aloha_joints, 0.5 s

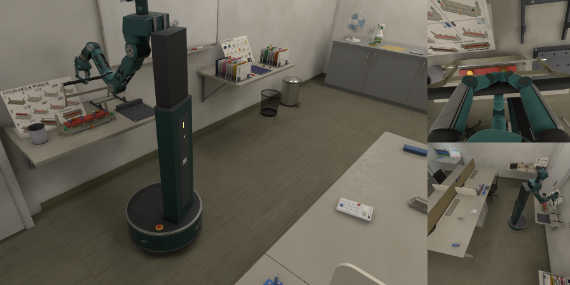R joints 13 36 111 28 -106 147, 567 -65 265, 16 -7 -98, -82 -57 -9, 0, tips 0 -7 151, 5 3 152, -6 3 152. Torso joints 675. Base. Camera -908 1329 950, 32 -79 -52, -92 -39 2
[0.224, 0.624, 1.934, 0.480, -1.842, 2.571, 0.00, 0.000, -0.007, 0.151, 0.005, 0.003, 0.152, -0.006, 0.003, 0.152, 0.675, 0.000, 0.000, 0.000]

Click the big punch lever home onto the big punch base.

[0.074, 0.628, 1.908, 0.388, -1.815, 2.658, 0.25, 0.000, 0.015, 0.137, -0.029, -0.016, 0.120, 0.026, -0.015, 0.124, 0.675, 0.000, 0.000, 0.000]
